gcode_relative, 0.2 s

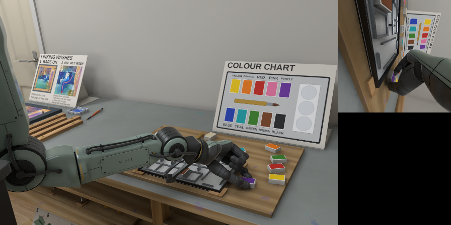R 382 -476 851, -9 -78 -62, 99 -13 2, 13, tips 20 34 148, 21 78 150, 8 53 86, -13 49 76. Camera -428 -471 1348, 91 23 -33, 21 -97 -8

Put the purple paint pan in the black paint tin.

G91 G1 X0.2 Y0.4 Z8.6 A0.0 B0.0 C0.0 S0.0
M100 (thumb) -0.5 1.2 0.0
M100 (index) 0.0 -1.4 -0.1
M100 (middle) 0.1 0.2 -3.7
M100 (ring) 0.0 0.1 -1.9
